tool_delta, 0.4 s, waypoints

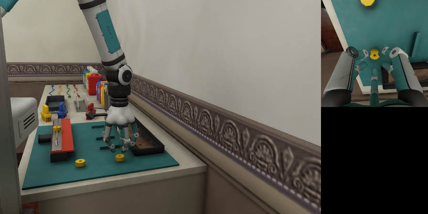R -133 344 829, 0 100 0, 63 0 78, 41, tips 0 -29 147, 27 -9 147, 17 23 146, -17 23 147, -27 -9 146. Camera 411, 1 23 97, 100 -3 0

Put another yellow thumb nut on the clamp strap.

R501499539501500500499t500499500i500500500m501501499r500500500l500500500
